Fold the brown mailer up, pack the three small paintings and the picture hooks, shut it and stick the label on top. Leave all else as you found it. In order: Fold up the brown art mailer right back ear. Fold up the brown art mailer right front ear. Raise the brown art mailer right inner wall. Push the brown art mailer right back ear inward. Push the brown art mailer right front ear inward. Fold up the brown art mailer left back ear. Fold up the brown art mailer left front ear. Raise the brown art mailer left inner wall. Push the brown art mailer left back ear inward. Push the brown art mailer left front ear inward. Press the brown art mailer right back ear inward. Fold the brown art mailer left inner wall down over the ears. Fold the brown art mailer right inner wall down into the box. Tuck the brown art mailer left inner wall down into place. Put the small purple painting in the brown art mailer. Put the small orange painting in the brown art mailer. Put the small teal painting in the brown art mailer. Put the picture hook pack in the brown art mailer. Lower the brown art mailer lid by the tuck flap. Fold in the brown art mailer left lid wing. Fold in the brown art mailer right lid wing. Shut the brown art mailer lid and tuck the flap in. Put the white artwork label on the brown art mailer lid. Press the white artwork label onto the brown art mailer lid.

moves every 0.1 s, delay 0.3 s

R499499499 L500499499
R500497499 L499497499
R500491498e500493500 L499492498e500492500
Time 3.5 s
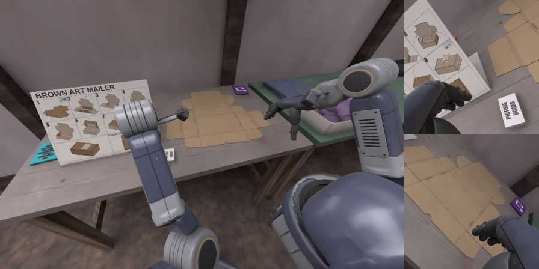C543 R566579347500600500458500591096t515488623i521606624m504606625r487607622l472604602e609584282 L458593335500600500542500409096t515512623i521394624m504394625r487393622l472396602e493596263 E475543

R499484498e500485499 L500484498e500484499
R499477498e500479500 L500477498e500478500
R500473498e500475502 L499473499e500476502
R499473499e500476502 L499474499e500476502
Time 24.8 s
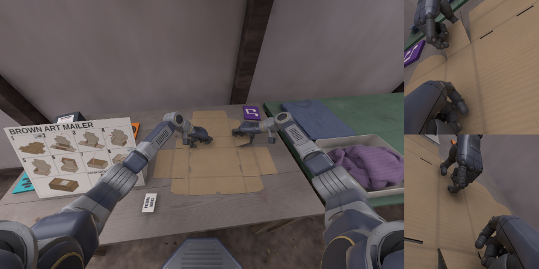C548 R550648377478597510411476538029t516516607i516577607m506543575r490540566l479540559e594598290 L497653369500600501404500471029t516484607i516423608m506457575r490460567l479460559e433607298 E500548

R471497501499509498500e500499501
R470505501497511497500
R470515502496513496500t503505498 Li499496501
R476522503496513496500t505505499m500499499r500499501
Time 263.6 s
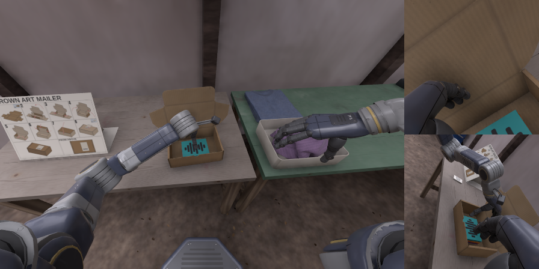C548 R566580308487599504406486530096t515484621i521609622m504610624r487611619l472609599e626567238 L489623361509599509517507402096t515524617i521391622m504390623r487389620l472391599e422601298 E500548

L492499493500504500500t499487504i500512503m500512502r500512502l500511507
L484498487500509500500m500512502r500512502e479503487
L469497481500516501500t500489502i500508501m500511500r500511500l501507504e464505474
L456498477500523502500t500495501i500512500m500512500r500512500l501508503e454507461
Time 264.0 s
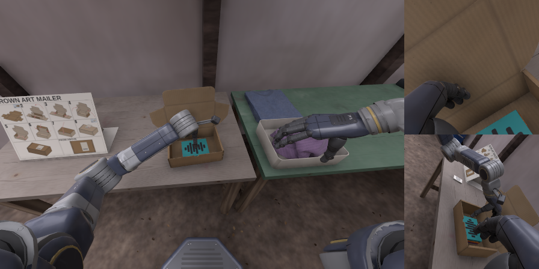C548 R566580308487599504406486530096t515484621i521609622m504610624r487611619l472609599e626567238 L489623361509599508517507402096t515517621i521392623m504390624r488390620l472392600e422601298 E500548

L447498479501527502500t500498500i500505500m500510500r500510500l501508503e451505451
L442499484501528502500t500497500i500505500m500505500r500505500l500505502e454499449
L439499488500528502500t500495500i500503500m500503500r500503500l499500500
L438499489500528502500t500495500
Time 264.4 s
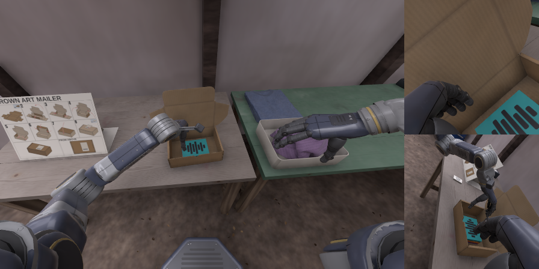C548 R566580308487599504406486530096t515484621i521609622m504610624r487611619l472609599e626567238 L477622354509599506494507400083t515504624i521405625m504406625r488405621l472405607e407603287 E500548

L438499489500529502500t500495500
L438499489500529502500t500495500
L439500489501529502500t500498500i500502500m500501500
L439500489501529502500t500492500i500505500m500503500
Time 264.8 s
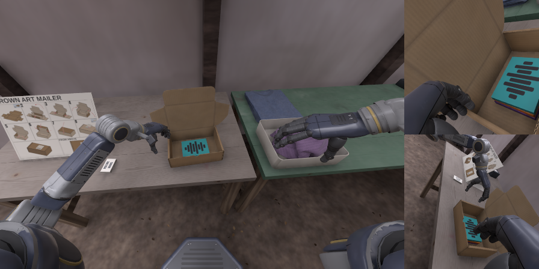C548 R567580308487599504406486530096t515484621i521609622m504610624r487611619l472609599e626567238 L452622348508600504454507412072t515499624i521412625m504412625r488412622l473412609e390601266 E500548

L439499489501529502500t500498500i499500500m499500500e489481502
L440499489500529502500i500498500e489476509
L440499489501529503500i500497500e491474515
L442498489501529503500m500499500e493473519
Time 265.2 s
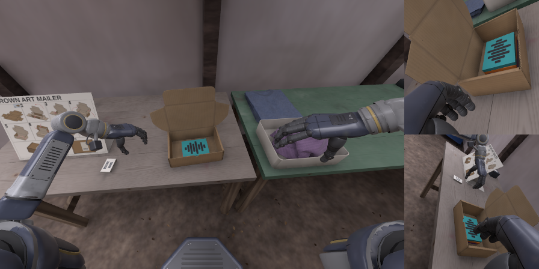C548 R567580308487599504406486530096t515484621i521609622m504610624r487611619l472609599e626567238 L424622343506600502421506439066t515495624i521414625m504413625r488412622l473412610e384597258 E500548

L449502490500525503500t500501500e496475521
L459509492500520502500
L475520494500513502500
L488529497500507502500
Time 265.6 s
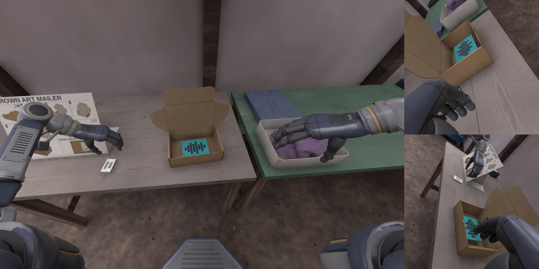C548 R567580308487599504406486530096t515484621i521609622m504610624r487611619l472609599e626567238 L398621338504600501403504478065t515493624i521413625m504413625r488412622l473412610e380586262 E500548

L496526498
L499518499
L500509499
L501503499
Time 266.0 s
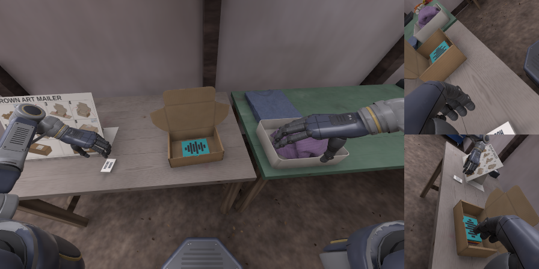C548 R567580308487599504406486530096t515484621i521609622m504610624r487611619l472609599e626567238 L386629336502600500400502499066t515494624i521413625m504413625r488412622l473412610e381583268 E500548

hold
hold
hold
hold
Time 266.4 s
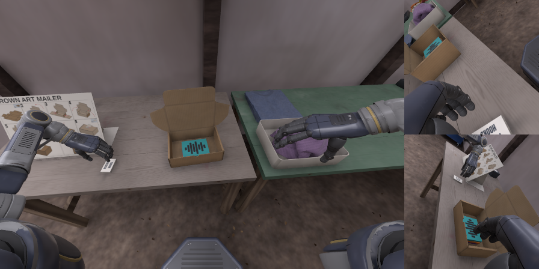C548 R567580308487599504406486530096t515484621i521609622m504610624r487611619l472609599e626567238 L385635336502600500400502499066t515494624i521413625m504413625r488412622l473412610e382585268 E500548

hold
L501499499
hold
L501499499
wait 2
L501506499500501500500
